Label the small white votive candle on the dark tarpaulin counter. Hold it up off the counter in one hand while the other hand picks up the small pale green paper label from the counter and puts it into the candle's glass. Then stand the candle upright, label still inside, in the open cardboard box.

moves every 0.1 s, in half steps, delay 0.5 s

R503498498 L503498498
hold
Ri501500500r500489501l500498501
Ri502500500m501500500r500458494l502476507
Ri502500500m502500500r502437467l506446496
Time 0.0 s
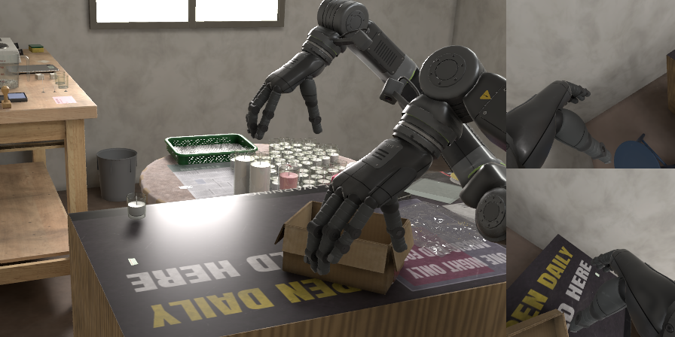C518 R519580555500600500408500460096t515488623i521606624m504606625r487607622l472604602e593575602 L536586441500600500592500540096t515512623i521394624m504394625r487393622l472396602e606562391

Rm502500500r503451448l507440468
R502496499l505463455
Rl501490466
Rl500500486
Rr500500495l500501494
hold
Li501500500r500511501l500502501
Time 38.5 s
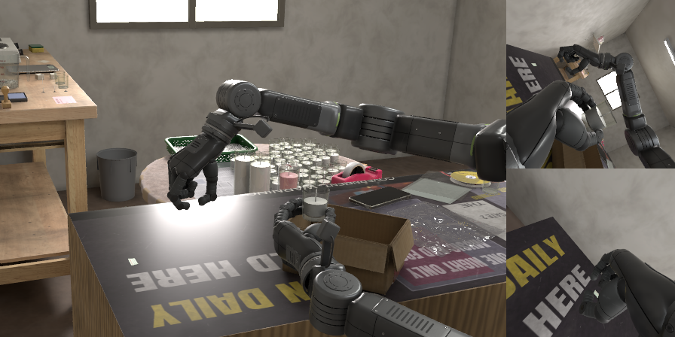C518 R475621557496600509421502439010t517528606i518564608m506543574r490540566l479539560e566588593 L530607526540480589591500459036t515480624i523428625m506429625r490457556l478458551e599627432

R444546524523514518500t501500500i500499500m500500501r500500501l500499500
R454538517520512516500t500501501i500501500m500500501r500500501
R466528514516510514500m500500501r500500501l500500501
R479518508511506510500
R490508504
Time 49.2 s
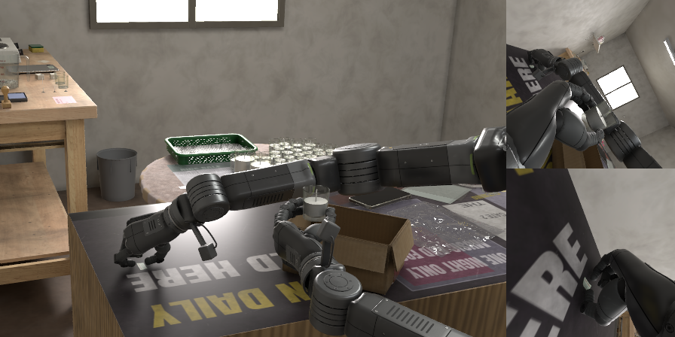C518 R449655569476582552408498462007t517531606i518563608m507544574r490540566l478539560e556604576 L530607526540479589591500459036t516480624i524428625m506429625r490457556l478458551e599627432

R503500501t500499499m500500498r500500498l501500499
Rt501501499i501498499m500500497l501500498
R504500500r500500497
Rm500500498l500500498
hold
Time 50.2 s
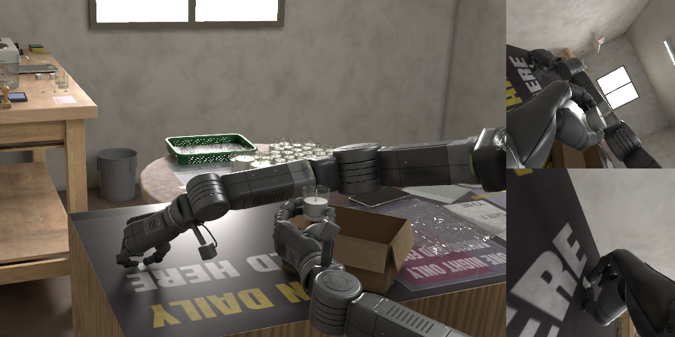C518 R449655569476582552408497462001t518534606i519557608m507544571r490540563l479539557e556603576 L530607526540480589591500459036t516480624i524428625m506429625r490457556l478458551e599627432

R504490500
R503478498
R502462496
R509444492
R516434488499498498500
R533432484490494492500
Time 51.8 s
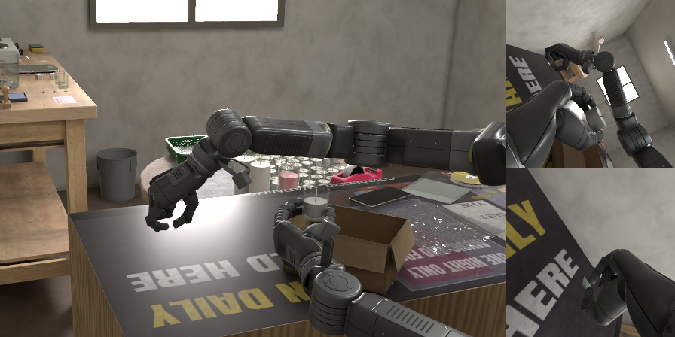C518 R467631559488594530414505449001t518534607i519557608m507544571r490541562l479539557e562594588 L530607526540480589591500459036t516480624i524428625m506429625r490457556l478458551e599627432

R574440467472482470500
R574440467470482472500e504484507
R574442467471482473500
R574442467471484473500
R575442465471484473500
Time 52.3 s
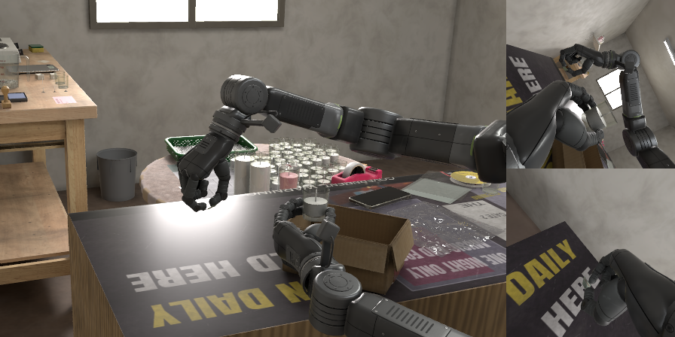C518 R485616550507600506425509435001t518534607i519557608m507544571r490541562l479539557e566590593 L530607526540480589591500459036t516480624i524428625m506429625r490457556l478458551e599627432

R573442466472484470500
R570446468473482472500
R565450468475484476500
R560456471477486479500
R557474471482490483500
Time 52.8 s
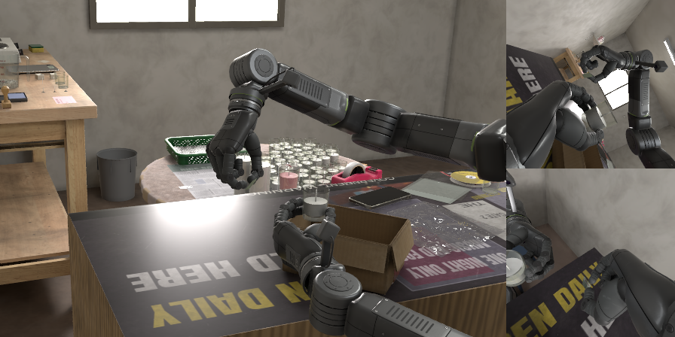C518 R503603541529595485437507422001t518534607i519557608m507544571r490541562l479539557e568587595 L530607526540480589591500459036t516480624i524428625m506429625r490457556l478458551e599627432

R554496473487492487500
R548516474
R539526480
R525530487
R515528493
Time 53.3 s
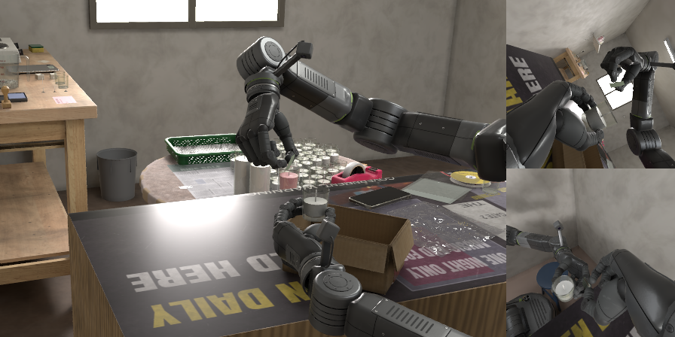C518 R520591533549582472449501414001t518534607i519557608m507544571r490541562l479539557e569587596 L530607526540480589591500459036t516480624i524428625m506429625r490457556l478458551e599627432

R505520497
R503512498
hold
hold
hold
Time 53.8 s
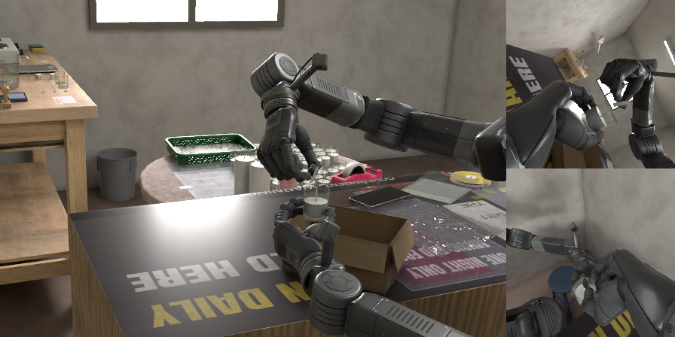C518 R529596529553579470451500413001t518534607i519557608m507544571r490541562l479539557e575587600 L530607526540480589591500459036t516480624i524428625m506429625r490457556l478458551e599627432

R502498499t499501500i500499500
Rt499500500i500499500
Rt500499500i500501500
Rt501498500i500502500
Rt501497500i500504500
Rt500496500i499507500m500500502r500500502l500500501
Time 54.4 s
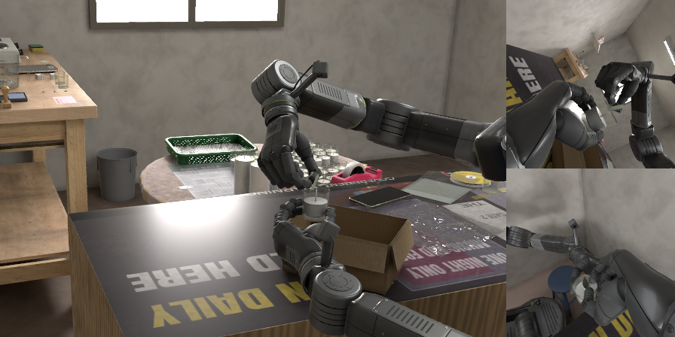C518 R529598528553579470451500413001t518534607i519557608m507544571r490541562l479539557e576587601 L530607526540480589591500459036t516480624i524428625m506429625r490457556l478458551e599627432

Rt500498500m500500503l500500502
hold
Rr500500502l500500502
hold
Rm500500501r500499501
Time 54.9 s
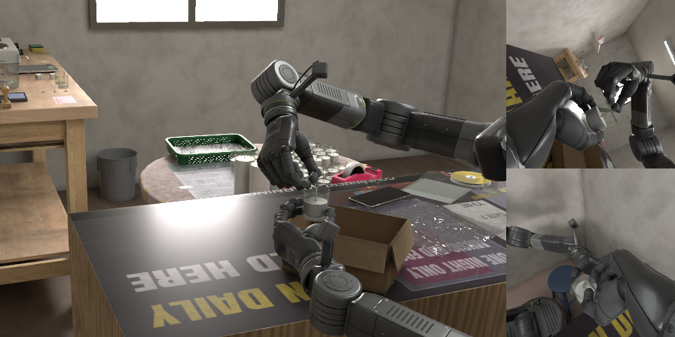C518 R529598528553579470451500413004t518532607i519559608m507544571r490541562l479539557e576587601 L530607526540480589591500459036t516480624i524428625m506429625r490457556l478458551e599627432

hold
hold
R503484498
R502470499
R494458502503496508500
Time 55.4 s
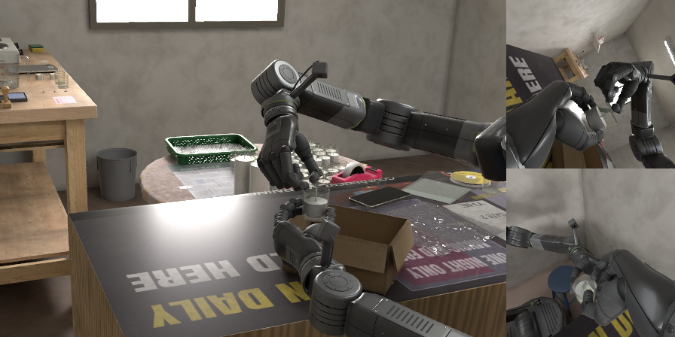C518 R529598528553579470451500413009t518530607i518564608m507544573r490541565l478539559e576587601 L530607526540480589591500459036t516480624i524428625m506429625r490457556l478458551e599627432

R486458504507492515500
R482462505510488520500
R482468505510488520500
R484476505508490516500
R489482505506492513500
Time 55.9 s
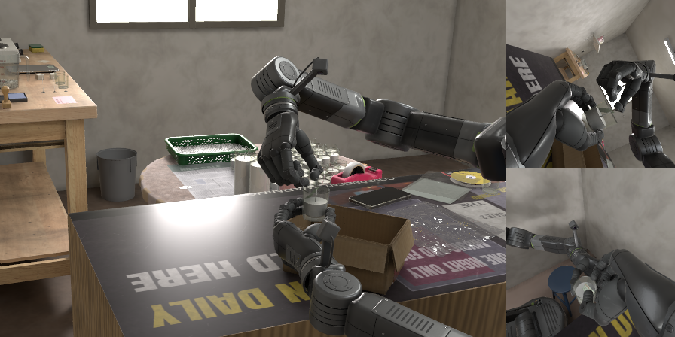C518 R529596528553579470451500413009t518530607i518564608m507543574r490540566l478539560e575587601 L530607526540480589591500459036t516480624i524428625m506429625r490457556l478458551e599627432

R497490502
R502494499502498503500
hold
Lt500485497m500506499
hold
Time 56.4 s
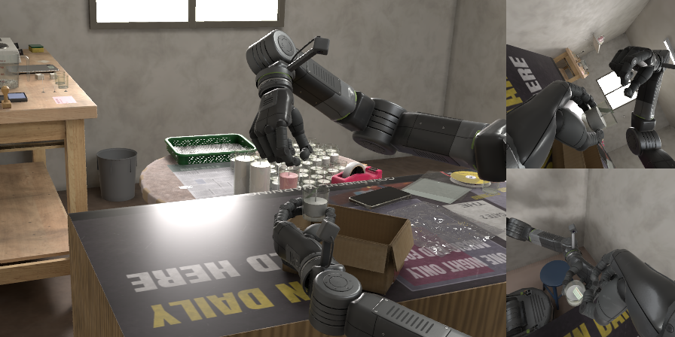C518 R524588530544587479458499409009t518530607i518564608m507544574r490540566l478539560e568587595 L530607526540479589591500459036t516480624i524428625m506429625r490457556l478458551e599627432

hold
hold
Rt500497504i499504506m499500504
Rt500487513i500516515m498505522
Rt501475517i502530516m497528543
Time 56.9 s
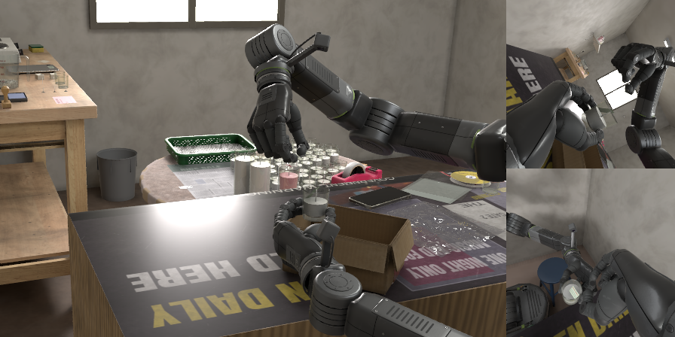C518 R523587531542589482460500408009t518530607i518564608m507544574r490540566l478539560e567586594 L530607526540480589591500459036t516480624i524428625m506429625r490457556l478458551e599627432

Rt499466511i504531508m500552543
Rt499472503i503521501m501551526
Rt497484499i504508500m501536507
Ri503504499m501517500
Rt498498500 Lt502485497m499507498
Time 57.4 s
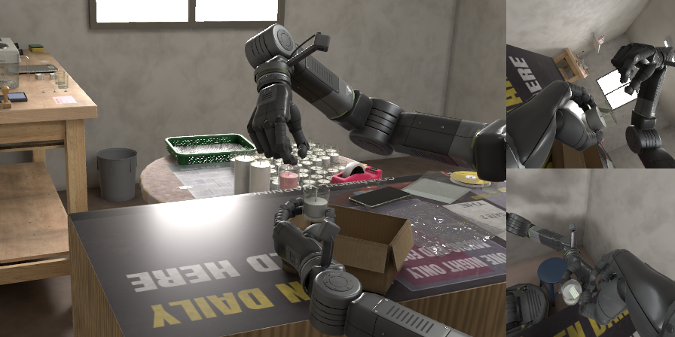C518 R523587531542589482461500408017t518525612i517571617m505543582r490540566l478539560e567586594 L530607526540480589591500459036t515480624i524428625m506429626r490457556l478458551e599627432

Rt499504501i501500500m501499500
R505504497t500512501i501496500m500492500
R511514495t500513501i501491500m500488500
R519530493t500511501m500488500
R523538492t500505499i500495498m500495500
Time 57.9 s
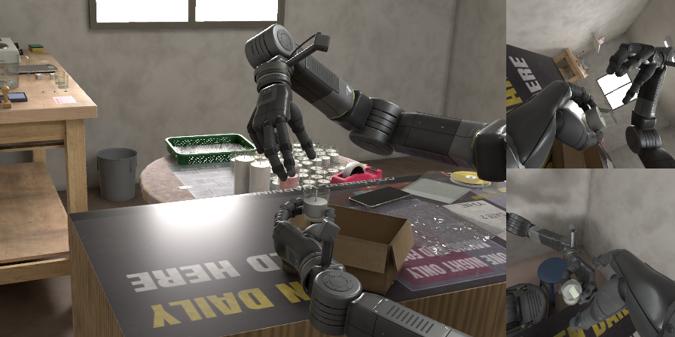C518 R523587531542589482460500408096t516489623i523603625m506604626r490540566l478539560e567586594 L530607526540480589591500459036t515480624i524428625m506429626r490457556l478458551e599627432

R525542491t500494499i500505499m500498500
R524542489t500499500i500501500m500497500r500500499l501500499
R520536490t500501500i500498500m500498500r500500501l501500500
R519530493t500503500i500497500m500499500r500501500l500500499
R516522495r500501499l500500499
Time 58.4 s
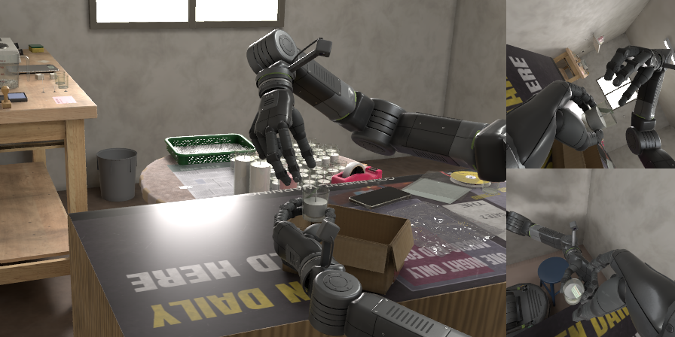C518 R524590530542589482460500408076t515502626i524592627m506594625r490540566l478539560e569587595 L530607526540480589591500459036t515480624i524428625m506429626r490457556l478458551e599627432

R511514495t500501500i500499500r500500498l500500498
R505506497i500499500r500500498
hold
Rm500499500r499500499l500501499
R503498498
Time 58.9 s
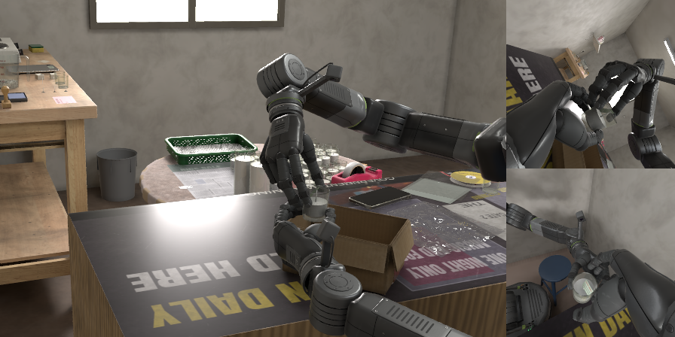C518 R529600528542589482461500408074t515502625i524592626m506590625r490540566l479539559e575588600 L530607526540480589591500459036t515480624i524428625m506429626r490457556l478458551e599627432

Rr500500499
Rt500500499i500497500m500497500r500500503l500499503 Lt503485497i499508499
Rt500506499i500492500m500491500
Rt500509500i500489500m500488500
Rt500512500i500489500m500488500
Rt500511500i500488500m500488500
Rt500510500i500488500m500490500
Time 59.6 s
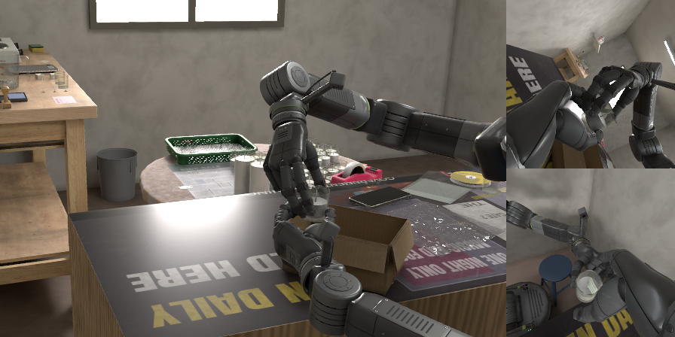C518 R530603528542589482461500408072t515503625i524591626m506590625r490540563l478540557e576587601 L530607526540480589591500459036t515480624i524428625m506429626r490457556l478458551e599627432

Rt500510500i500494500m500499500
Rt500502500i500499500m500498499
Rt500504499i499497499m500496498r500500499l501500499
Rt501508498i499493498m500492498r500500497l501500497
Rt501512497i499492498m500491497
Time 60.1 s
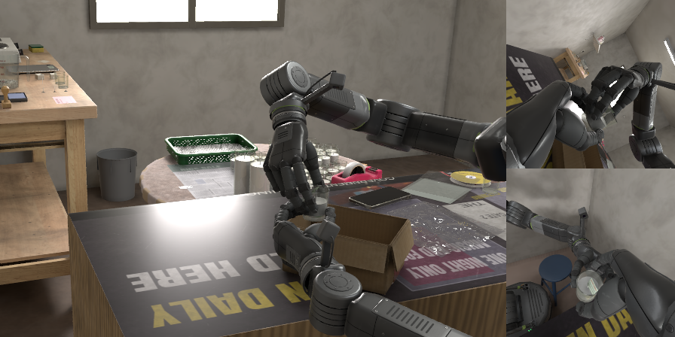C518 R530603528542589482460500408045t515515625i524576626m506574625r490540566l478539560e576587601 L530607526540480589591500459037t516480624i524428626m506429626r490457556l478458551e599627432

Rm500492498r500500497l501500497 Lt500485497
Rt501514498i499492499m500491498r500500497l501501497
hold
Rr500500497l500500498
Rl500500498 Lt501486497i499508498
